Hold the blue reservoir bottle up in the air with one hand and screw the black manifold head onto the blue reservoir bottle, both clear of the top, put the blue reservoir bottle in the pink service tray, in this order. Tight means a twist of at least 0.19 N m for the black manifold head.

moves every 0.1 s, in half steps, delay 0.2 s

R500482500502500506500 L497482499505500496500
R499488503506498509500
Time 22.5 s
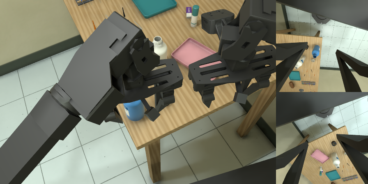C558 R532613318502600499404502471066 L488607307498600498404498472066

R494498507513496512500
R487514512524496516500 L497482497503500497500
R481526518535494523500
R475536523543492526500
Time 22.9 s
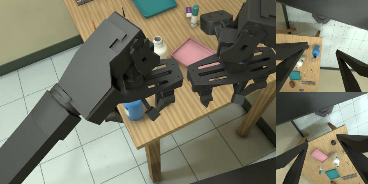C558 R531615319501600503404502471066 L488607307499600499404498472066

R470542527545492527500
R469544530547490526500
R467544530547490526500
R465550531547490526500
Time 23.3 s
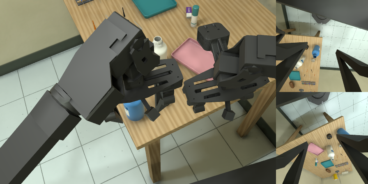C558 R527625323490597524405498468066 L488607307499600499404498472066

R463558530546490524500
R458562530546490523500
R451564528547488520500
R443562525546488518500
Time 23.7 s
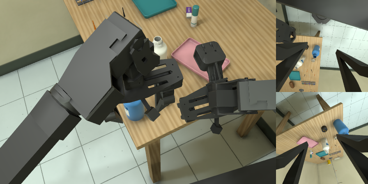C558 R522636328478586546407496464066 L488607307499600498404498472066

R435556522547486520500
R427550516547486520500
R417542514548488522500
R414540511548488522500
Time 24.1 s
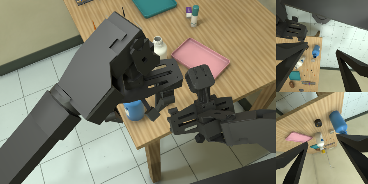C558 R513647333468570564409495459066 L488607307499600498404498472066

R409536509548488524500
R405532510549488526500
R405532510549488526500
R413526509546488523500
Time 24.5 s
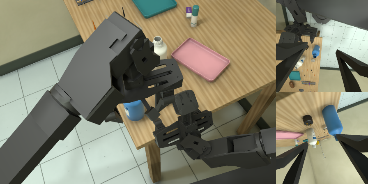C558 R502658335458548577411497454066 L488607307499600498404498472066

R426516510539490521500
R445502507528494517500
hold
R477480503
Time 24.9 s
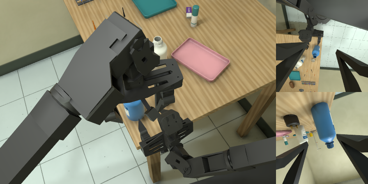C558 R490666337451526583414500449066 L488607307499600498404498472066

hold
R487474501
hold
hold
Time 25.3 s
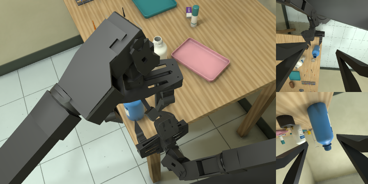C558 R488667337450521584414501448066 L488607307499600498404498472066

R483476511502500506500
R476478520503500503500
R467480537504500500500
R464482549504500500500
R465482553
R468480545
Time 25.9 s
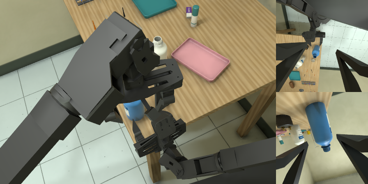C558 R486667338449521584415502448066 L488607307499600498404498472066

R475476529
hold
R485472506
hold
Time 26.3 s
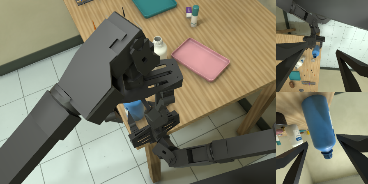C558 R483669346450522584414503448066 L488607307499600498404498472066

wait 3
R486474508503498503500
R484476513503496503500
R478478522
R477480529504496505500
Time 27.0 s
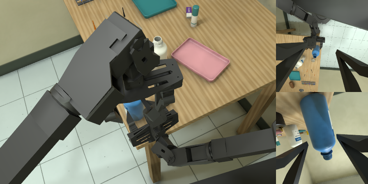C558 R482669346450522584415503448066 L488607307499600498404498472066

R477482533
R476482536
R476480536502498506500
R476478536
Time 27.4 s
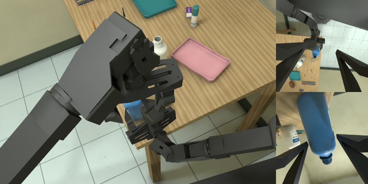C558 R480670348448522583416504446066 L488607307499600498404498472066

R476476531
R478474526502500506500
hold
R487472512502500506460
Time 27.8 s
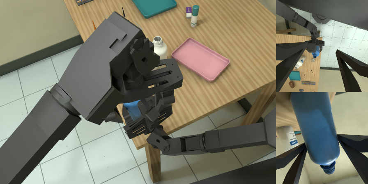C558 R477671353448522582416504446066 L488607307499600498404498472066

R490472508502500506460
R490472506502500506460
R490472506502500506490
R490472506502500506490
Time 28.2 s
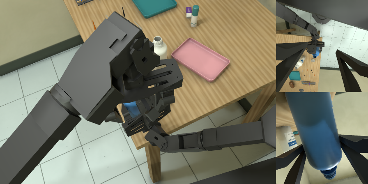C558 R476671354447522582416504445062 L488607307499600498404498472066

R492472507502500506490
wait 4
R494442507
R493410505501502508500
R495380504
R500352500503500512500
R519350488
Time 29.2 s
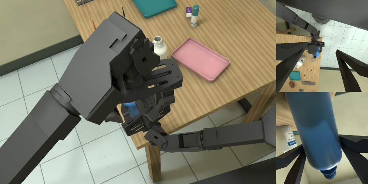C558 R476670355448523582416505445062 L488607307499600498404498472066

R544366476503498512500 L498484501
R577398461499496509500 L500502517507508497500
R599428447 L504524537510516498500
R615448439499494507500 L508550562514526498500
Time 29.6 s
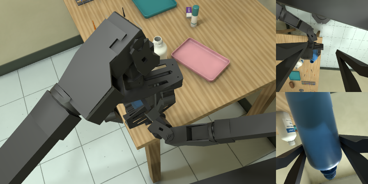C558 R481655354448522582416504446062 L488607307499600499404498472066

R624460439 L510566578519532499500
R629466457500496506500 L511572591523536497500
R631470484500496506500 L512574594525538497500
R626474523501496504500 L515576595524538495500
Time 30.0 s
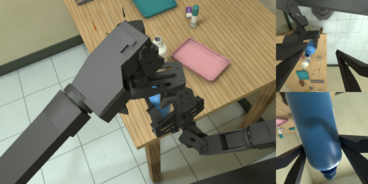C558 R500653345446524581417502444062 L490616316500600506401500488066

R614476560501496504500 L515576595524538495500
R603476590502496506500 L515574595525538497500
R593474607 L515572595525538497500
R585474610504496505500 L516572595526538494500
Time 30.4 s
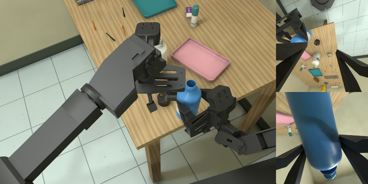C558 R519654347444525579419502442062 L493630330504598517401502511066

R577474605 L518572594525534492500
R565476592505496502500 L516576588521528494500
R549476573 L516582578516520496500
R529474546504496505500 L516582567511512496500
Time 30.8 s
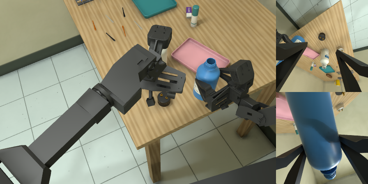C558 R533654365443525578419501441062 L497643344511596527405501532066

R513474523504496505500 L519576559
R503472507 L519572553
L518570549
L515560542
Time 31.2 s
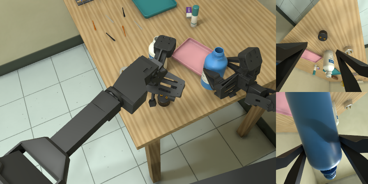C558 R539654373442525578420502440062 L499660353513595529408500539066

L510544537507500497500
L507518529
hold
hold
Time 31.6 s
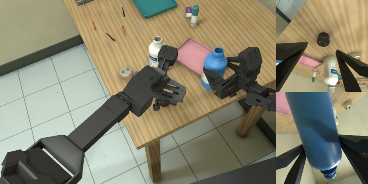C558 R538654372442525577420503439062 L501674357513595530408500539066

hold
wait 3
L501480519
L503486523507500495500
L502496527
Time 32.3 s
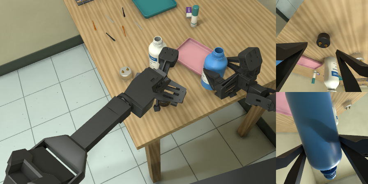C558 R538654372442525577420503439062 L501676357513595530408500539066

L502502532
L503506533507498495500
L503506533
L504508531
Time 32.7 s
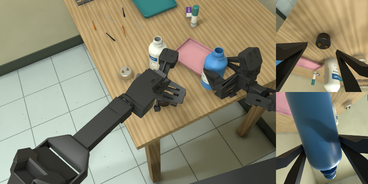C558 R538654372442525577420503439062 L502679359513594530408500540066

L504508531
L504510531
L503508529
L505504528
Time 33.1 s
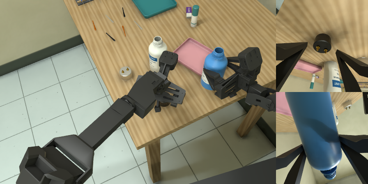C558 R538654372442525577420503439062 L502685362513594530408500539066

L504496526507500495460
L504488522507500495460
L503480518505500496460
L500476517505500496490
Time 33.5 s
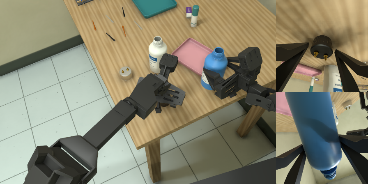C558 R538654372442525577420503439062 L502690363513594530408500539046

L500476515506500498490
L500476515506500498490
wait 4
L503440518509500494500
L504404520510500494500
L501374513510502494500
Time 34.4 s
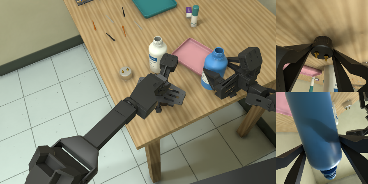C558 R538654372442525577420503439062 L503690364514594531408501539044

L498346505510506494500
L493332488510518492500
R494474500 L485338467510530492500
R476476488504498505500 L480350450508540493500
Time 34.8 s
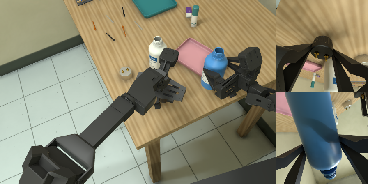C558 R538654372442525577420503439062 L502680363514594531409500541044

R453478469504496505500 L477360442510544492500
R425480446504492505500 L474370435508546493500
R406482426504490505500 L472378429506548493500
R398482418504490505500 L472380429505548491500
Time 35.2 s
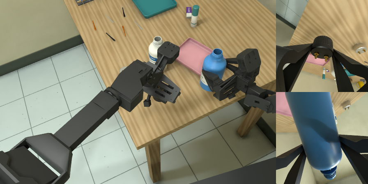C558 R536654370442525577421503439062 L499665353521594526421501561044

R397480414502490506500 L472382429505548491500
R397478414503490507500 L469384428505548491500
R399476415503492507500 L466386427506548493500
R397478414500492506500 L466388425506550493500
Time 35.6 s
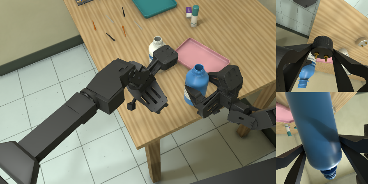C558 R522654357437525574424503435062 L495653341529594518442502581044

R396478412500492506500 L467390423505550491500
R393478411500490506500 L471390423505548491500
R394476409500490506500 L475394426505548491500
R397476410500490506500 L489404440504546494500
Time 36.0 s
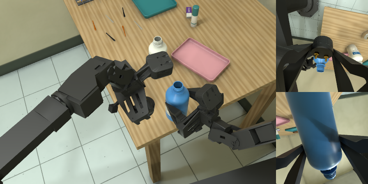C558 R507654343434525571428503431062 L490641329534594509468503595044

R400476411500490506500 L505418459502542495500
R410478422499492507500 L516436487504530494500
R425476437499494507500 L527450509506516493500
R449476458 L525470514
